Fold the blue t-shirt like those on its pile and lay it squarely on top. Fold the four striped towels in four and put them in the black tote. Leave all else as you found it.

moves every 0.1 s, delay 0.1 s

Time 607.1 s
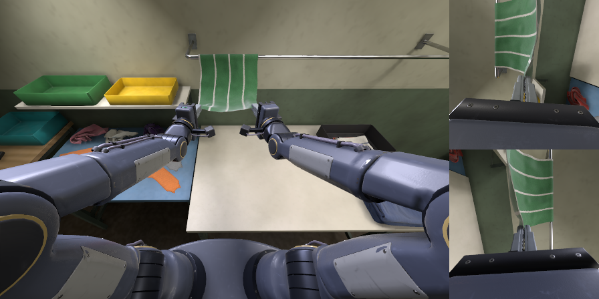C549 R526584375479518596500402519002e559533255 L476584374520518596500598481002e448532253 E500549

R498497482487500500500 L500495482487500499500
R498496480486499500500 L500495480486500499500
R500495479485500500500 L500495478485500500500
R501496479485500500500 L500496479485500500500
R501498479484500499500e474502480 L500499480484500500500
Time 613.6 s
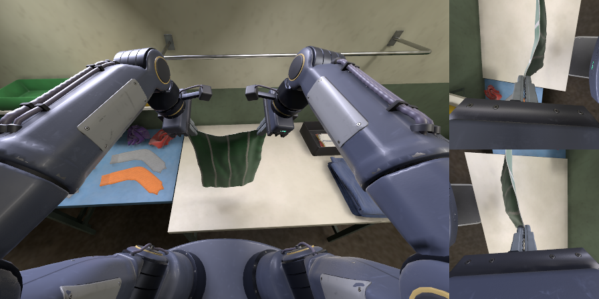C549 R526585342479592533499466594002e540533244 L475585342519592534501534406002e449533244 E500549

B500500492
B501502485
L502499499 B503501476
B503500466
B503500458
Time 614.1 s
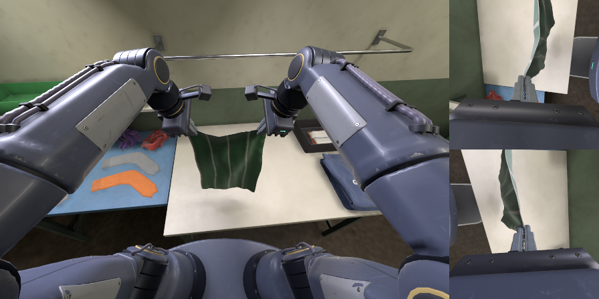C549 R527585342479592533499466594002e542533244 L476585342520592534501534406002e451533244 E500549

B504500449
B505501443
B506501436
B506501431
B506501427
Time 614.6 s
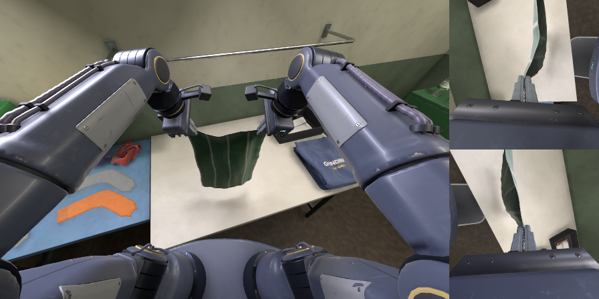C549 R526585342479592533499466594002e542533244 L476585342520592534501534406002e451533244 E500549

B506500422
B507500419
B507501419
B507501420
B507500419
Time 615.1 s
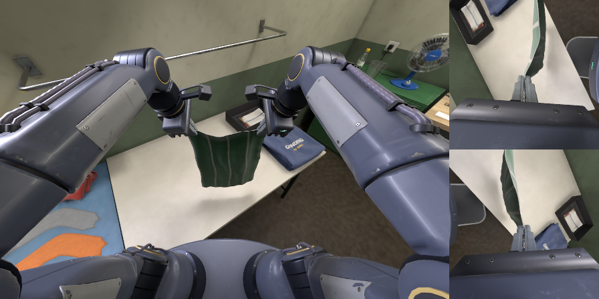C549 R526585342479592533499466594002e542533244 L476585342520592534501534406002e451533244 E500549

B506500421
B506501426
B506501428
B505501435
B505500441
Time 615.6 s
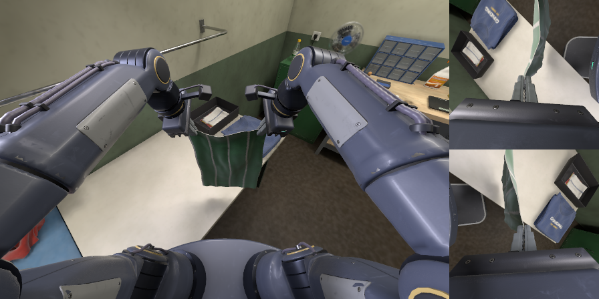C549 R526585342479592533499466594002e542533244 L476585341520592534501534406002e451533244 E500549

B505500447
B504500453
B503501463
B502501472
B501500481
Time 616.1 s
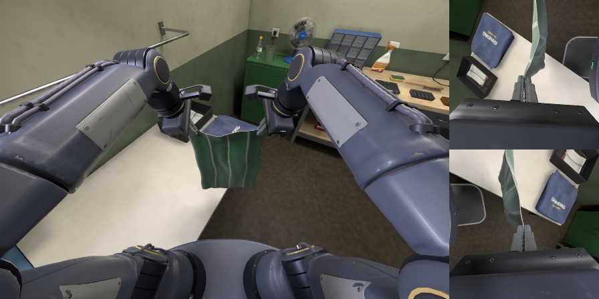C549 R526585342479592533499466594002e542533244 L476585342520592534501534406002e451533244 E500549

B501500490
hold
hold
hold
hold
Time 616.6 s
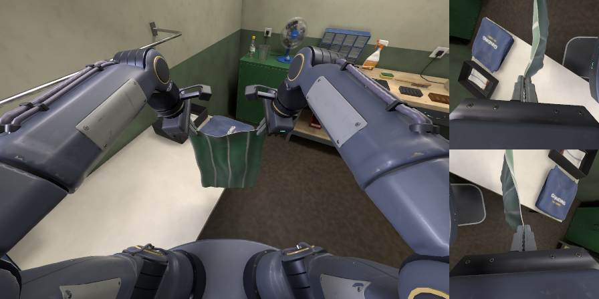C549 R526585342479592533499466594002e542533244 L476585342520592534501534406002e451533244 E500549

hold
hold
hold
hold
hold
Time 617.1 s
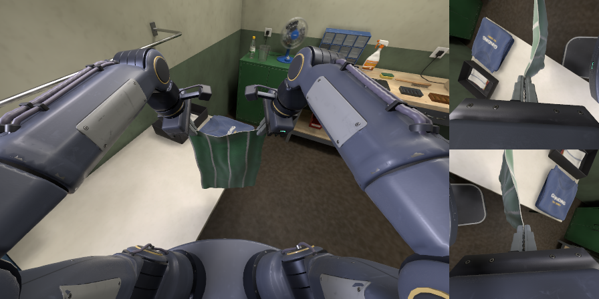C549 R526585342479592533499466594002e542533244 L476585342520592534501534406002e451533244 E500549

hold
hold
hold
hold
hold
hold
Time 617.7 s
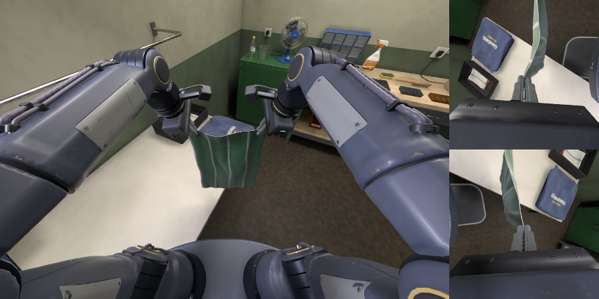C549 R526585342479592533499466594002e542533244 L476585342520592534501534406002e451533244 E500549

hold
hold
Re511499501
Re526498502
Re535499504
Re536501506
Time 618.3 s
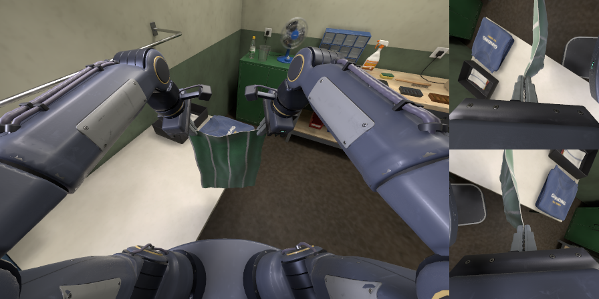C549 R526585342479592533499466594002e551533245 L476585342520592534501534406002e451533244 E500549

Re536502508
Re534503510
Re533504511
Re530505512
Re526506512
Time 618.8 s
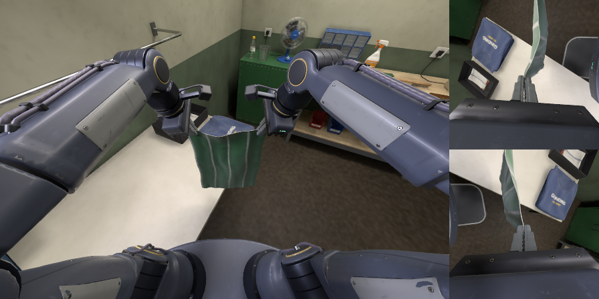C549 R526585342479592533499466594002e569534251 L476585342520592534501534406002e451533244 E500549

Re519505509
Re513504506
hold
Re505502503
hold
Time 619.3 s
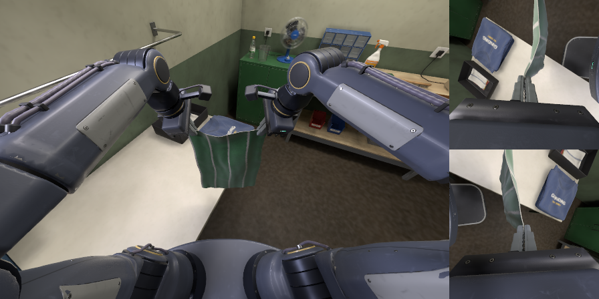C549 R526585342479592533499466594002e576536254 L476585342520592534501534406002e451533244 E500549

hold
hold
Re504501502
hold
R497500497500501500500 L496500499500501500500
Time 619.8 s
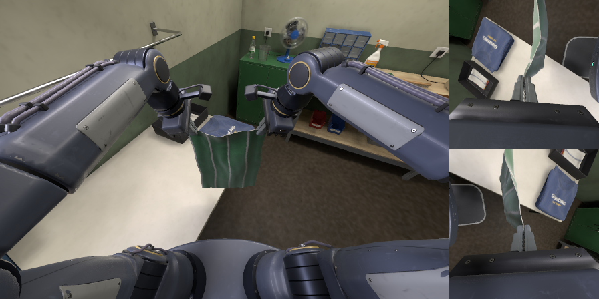C549 R526585342479592533499466594002e577537254 L476585342520592534501534406002e451533244 E500549

R489500493500501500500 L491500499
R481500489500502500500 L485500500500502500500
R477500487499503500500 L480501501499504500500
R475501487499504500500 L477502501499504500500
R473502487499505501500 L476502502499504500500
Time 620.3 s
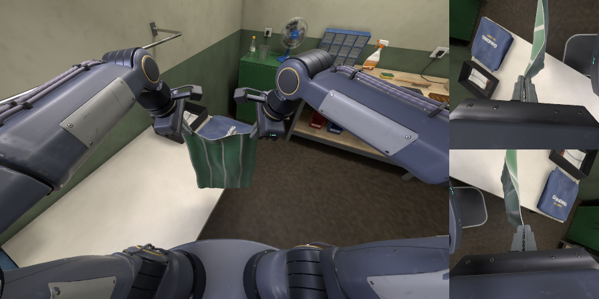C549 R518585338481592533503467594002e575536255 L469585342522592532497533406002e444533246 E500549

R474503487499505501500 L477502502499505501500
R474503487499504500500 L477503503499505501500
R474503488499504500500e488497504 L477504503499505500500
R474504489499505501500e487497504 L477504503500505500500
R475506490499506501500 L476505504500505501500
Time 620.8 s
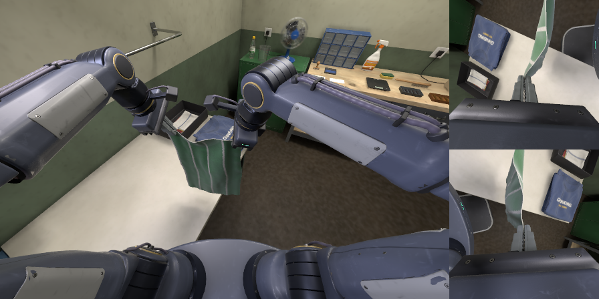C549 R504587332483593533511468594002e568534256 L456587344524593528488532406002e434533250 E500549

R474506490499506500500 L476506504499506501500e483503510
R474507492499506500500 L476508505498507500500e485503512
R475508493499507501500 L477509505499507500500e495501512
R476511494499508501500 L476510506499507501500
R477513495498509501500 L478512506499509501500
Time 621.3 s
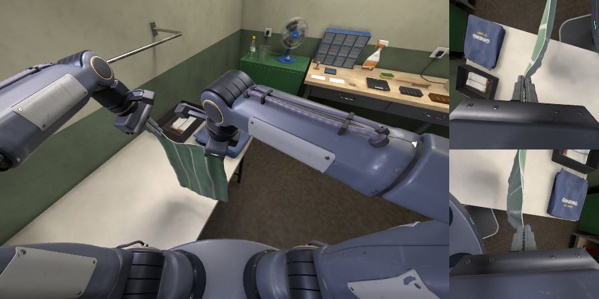C549 R490592328487593533523470593002e556532257 L443592347527593523477530407002e431534256 E500549

R481515497498510501500 L480515506498510500500
R483518499498511501500 L483517505498511500500
R490520501498510501500 L489520505499510501500
R498521503499508501500 L496522505499508501500
R505520509 L504521509
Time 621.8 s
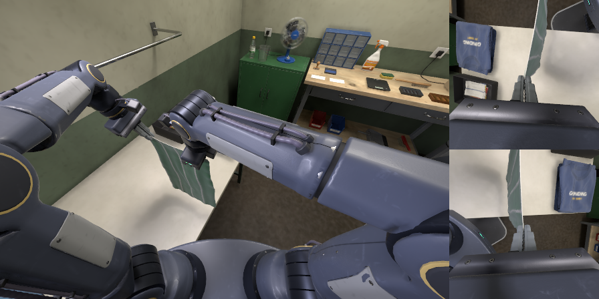C549 R481601328492594532540474588002e544532258 L434601351530594515459526413002e439534269 E500549

R510520515500502500500 L509519515
R511518518 L511517518e517505525
R511517519 L511516520e517506526
R512516519 L511516520501500500500e513507524
R512515519 L510516519e510508523
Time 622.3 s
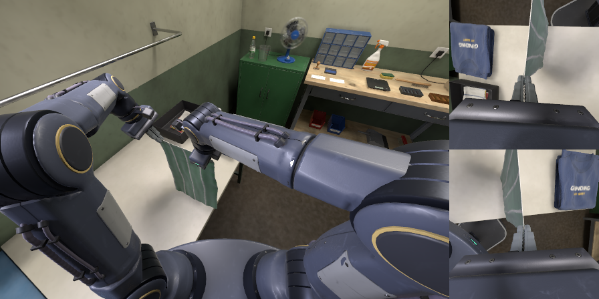C549 R486612337493595532543474586002e540533263 L439612360530595513458525413002e447537282 E500549

R511515520501500500500 L511515520501500500500e510509523
R511514521501500499500 L511513521502500500500e509509522
R512514521501500499500 L511513521e509510522
R512513521 L511513521e508511522
R512513521502500500500 L512513521501500499500e507512522
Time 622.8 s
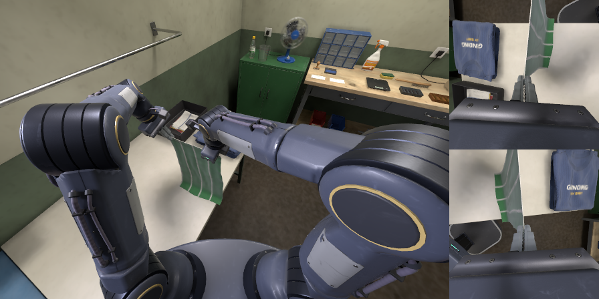C549 R491620348493594533543473586002e537535271 L444620372530594514457527414002e452542293 E500549

R512513522 L512513522502500499500e507513521
R512514521 L512513521
R512514520501500499500 L511514521
R512515520502500499500 L511515520501500500500
R511515520 L511515520502500499500
